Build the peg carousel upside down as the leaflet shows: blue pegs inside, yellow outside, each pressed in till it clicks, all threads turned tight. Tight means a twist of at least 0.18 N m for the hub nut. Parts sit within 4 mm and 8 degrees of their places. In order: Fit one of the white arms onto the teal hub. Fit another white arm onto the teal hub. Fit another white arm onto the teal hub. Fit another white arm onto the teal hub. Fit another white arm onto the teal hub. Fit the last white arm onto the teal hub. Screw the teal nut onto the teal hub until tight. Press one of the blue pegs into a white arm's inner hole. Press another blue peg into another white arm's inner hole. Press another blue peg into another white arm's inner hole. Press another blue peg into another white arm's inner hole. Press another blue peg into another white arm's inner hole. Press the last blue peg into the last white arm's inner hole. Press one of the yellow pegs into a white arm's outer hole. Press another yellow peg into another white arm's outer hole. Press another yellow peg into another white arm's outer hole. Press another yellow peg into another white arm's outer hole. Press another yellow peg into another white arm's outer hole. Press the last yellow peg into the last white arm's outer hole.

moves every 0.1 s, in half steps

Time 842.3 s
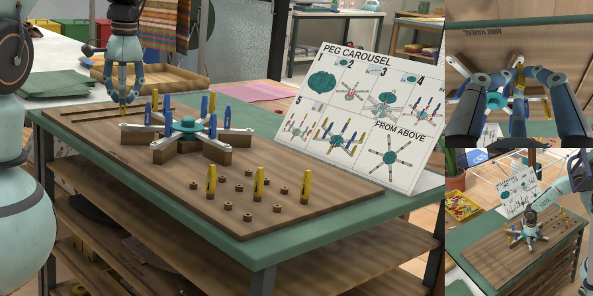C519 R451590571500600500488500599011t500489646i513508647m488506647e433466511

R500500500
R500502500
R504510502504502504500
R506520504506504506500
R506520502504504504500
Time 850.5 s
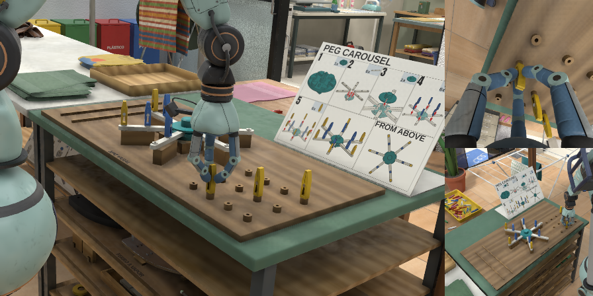C519 R506606500500600500578500563010t500490646i513506646m487506646e460469488

hold
Ri486495493m513495493
R500496500
R500478500
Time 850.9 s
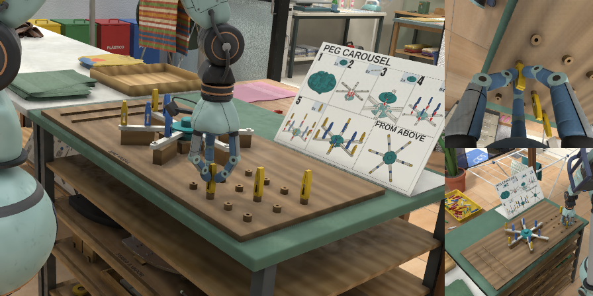C519 R506605500500600500578500563010t500490646i513506646m487506646e459469488

R500454500
R500422502500496500500
R502406514500488500500
R513422554500476500500m514496493
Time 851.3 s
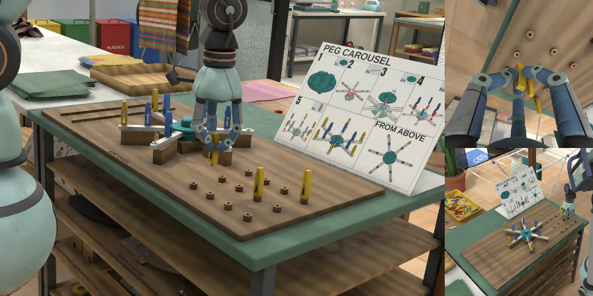C519 R506588502501600500574499568010t500490646i513507646m487506646e449463485

R525452595500466500500
R535480619500458502500
R537494627500452502500
R535500627500450500500
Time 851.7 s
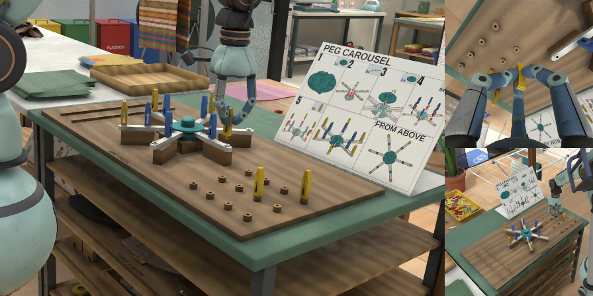C519 R514584527500600499548501588010t500490646i513507646m487506646e452466493

R533500627502448500500
R535500627502448500500
R535500627502450498500
R535502629502452498500
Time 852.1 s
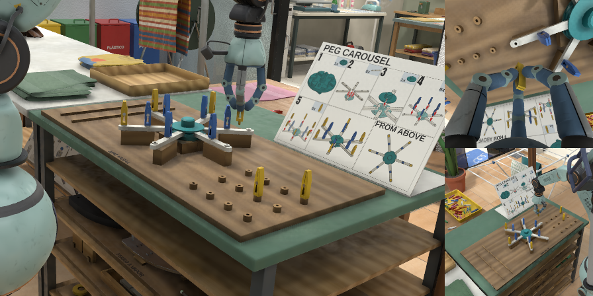C519 R521583555500600499512501599010t500490646i513507646m487506646e460476506

R535502625502458500500
R533506617502466500500
R527514603502476498500
R518528567502488498500
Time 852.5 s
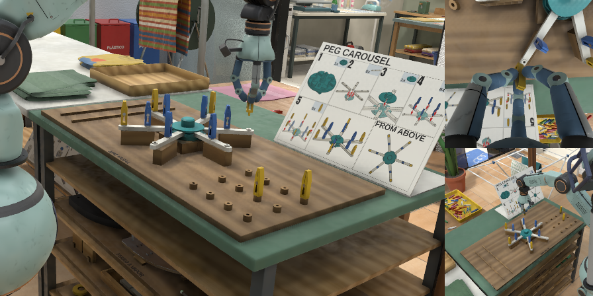C519 R528586579500600499489501599010t500490646i513507646m487506646e467492521

R509536530t500506497i485496493m514497493
R504526508
hold
hold
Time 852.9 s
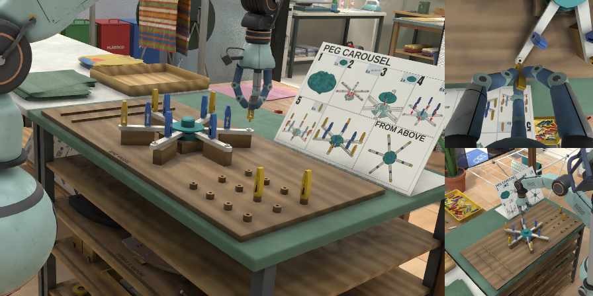C519 R528590581500600500489500599010t500490646i513507647m487507646e469497524

hold
R500512498506500500500
R498522498510500502500
R498518498508500502500
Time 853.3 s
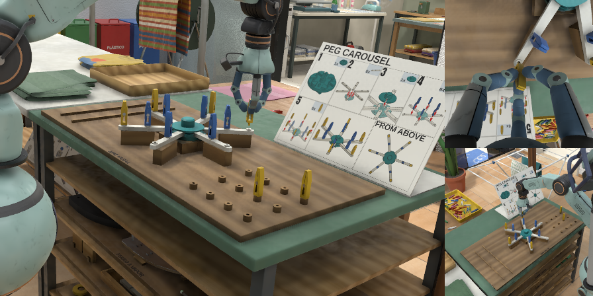C519 R528593580499600504489496599010t500490646i513507647m487507646e470496523

R500512498
R500508500
R502506502
R502506502
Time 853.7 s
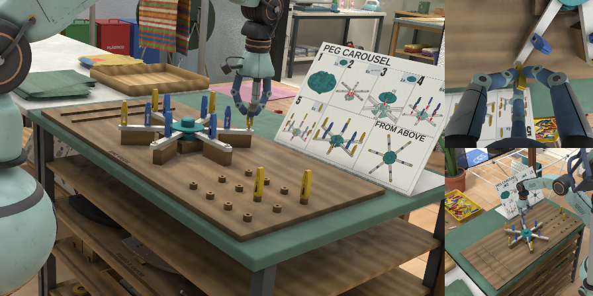C519 R528595581499600505489495599010t500490646i513507647m487507646e470497523

R502506502
R500506500
R500506500
R500506500
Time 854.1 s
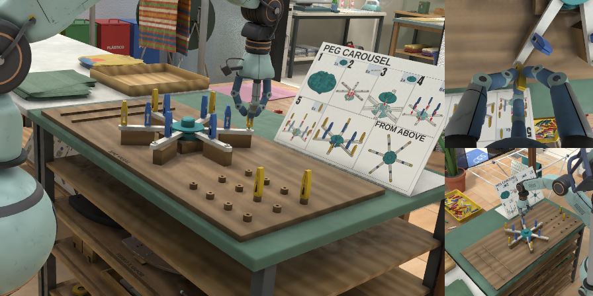C519 R528595581499600505489495599010t500491645i513507646m487507646e470497523

hold
hold
R500508498502500500500t500507496i481493489m518496491
R500512498t500511494i477491486m522494488
R500516498502500502500m523493487
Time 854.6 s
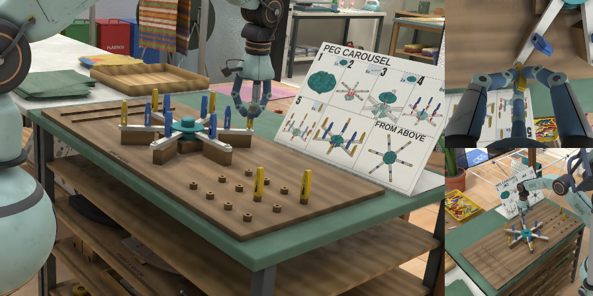C519 R528596580499600507489493599009t500491645i513507646m488507646e470497523

R500520500
R500520500i477492487
R500520500
hold
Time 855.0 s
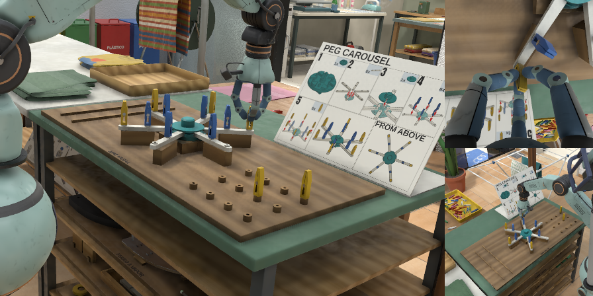C519 R528598580499600507489492599008t500492645i513507646m488507646e471498523

R500514500
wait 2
R500506500
R500500500
R500500502
R500500504
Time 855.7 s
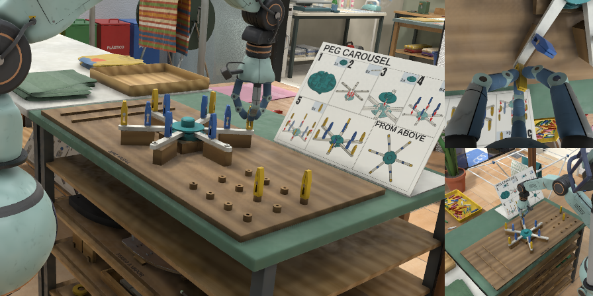C519 R528597581498600507489493599009t500492645i513507646m488507646e471498523

R498500506
Rt500509495i476492486m523493487
hold
R500500502
hold
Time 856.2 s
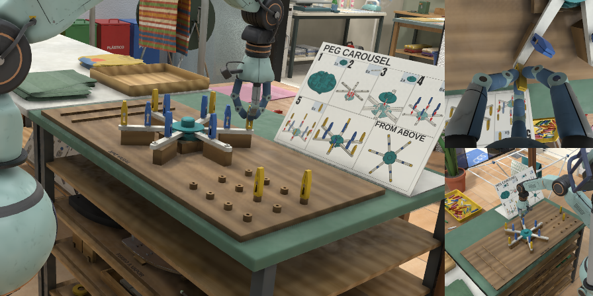C519 R528597581498600507489493599009t500492645i513507646m488507646e471498523

Rt500506497i482493490m517494491
Rt500502499i493498497m506498497
Rt500499500i501501500m499501500
Rt500497500i502502500m498502500
Rt500495500i504503500m496502500
Rt500488501i508505500m492505500
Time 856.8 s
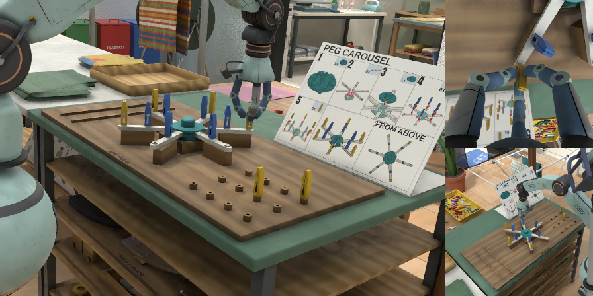C519 R528597582498600507489493599018t500487645i516509647m484509646e471498523

Rm493504500
Rt500492501i503502500m497502500
hold
hold
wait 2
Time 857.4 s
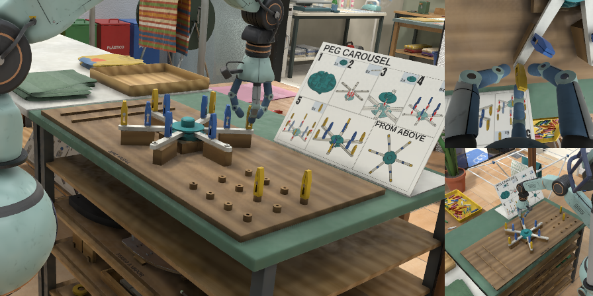C519 R528597582498600507489493599031t500477646i521512647m480512646e471498523

R500496500
R500474500
R500452494500502500500
R501440466498508500500
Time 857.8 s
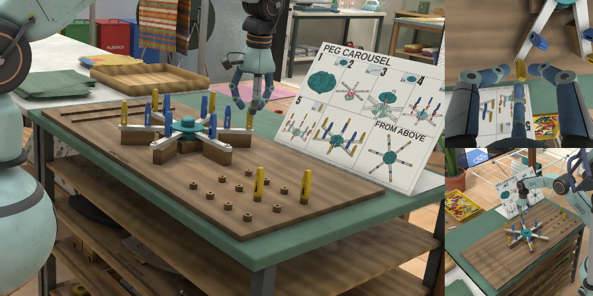C519 R528590580499600507490493599031t500477646i521512647m480512646e470495522

R500444432498516500500
R501468400498528502500
R501496378496540502500
R503508370496548502500
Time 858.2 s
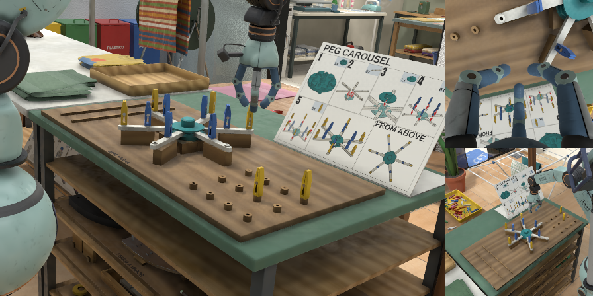C519 R528585557500600505515495599031t500477646i521512647m480512646e466483510

R504510368496552504500
R502510368494552504500
R502510366494554502500
R504510368494552500500
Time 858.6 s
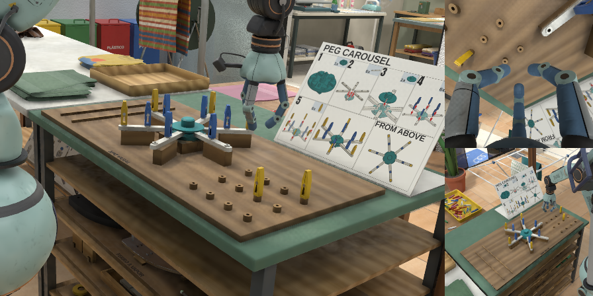C519 R529587528500600503552498585031t500477646i521512647m480512646e464475498

R503510370496550500500
R503512378496544500500
R501518392496534502500
R502532426496522500500
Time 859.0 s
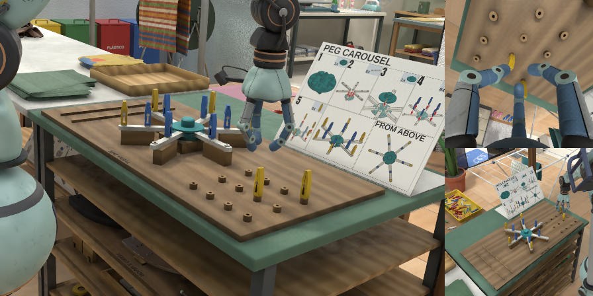C519 R529590503500600501575499566031t500477646i521512647m480512646e463471488

R501540462496512500500
R500528488
hold
R500500500500500500500
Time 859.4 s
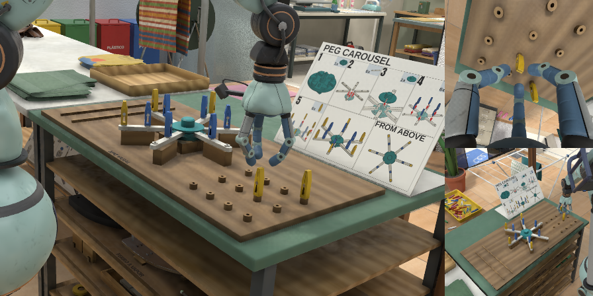C519 R529595501500600500577500563031t500477646i521512647m480512646e466473487

hold
hold
R500522502
R500544502t500504500i496498500m503498500
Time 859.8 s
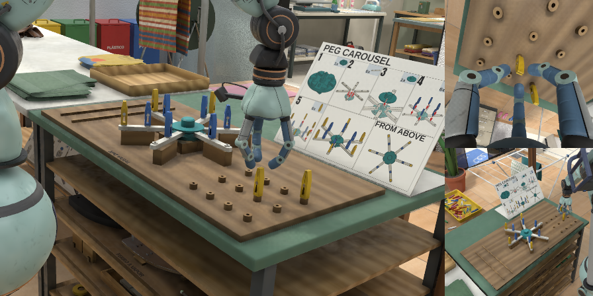C519 R529598501500600500577500563031t500477646i521512647m480512646e467474488

R500550502t500503499i496498499m504498499
R500542500t500504500i496498500m503498500
R500524500t500504500i496498500m503498500
R498508500m503498501
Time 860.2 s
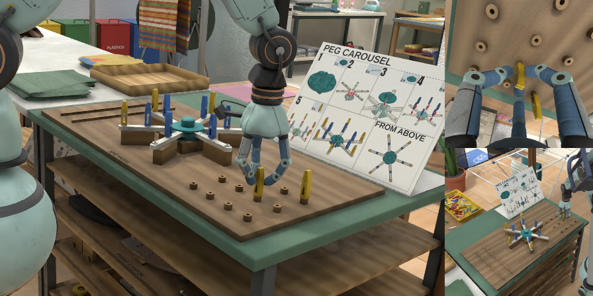C519 R529606501500600500577500563021t500482646i516510646m484510646e471478489

Rt500504500i496497500m503498500
R500500500t500504500i496497500m504498500
Rt500504500i496497500m505497500
Rt500504500i500501500m501500500
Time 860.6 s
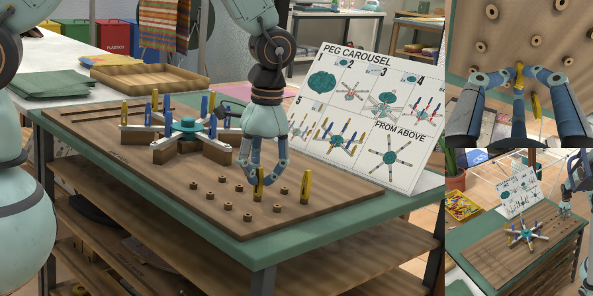C519 R529605501500600500577500563014t500487646i514507647m486508647e471478489

Rt500504500m500501499
Rt500500499i497499499m504498499
Rt500502498i491495496m509494496
Rt500506496i487492493m514492493
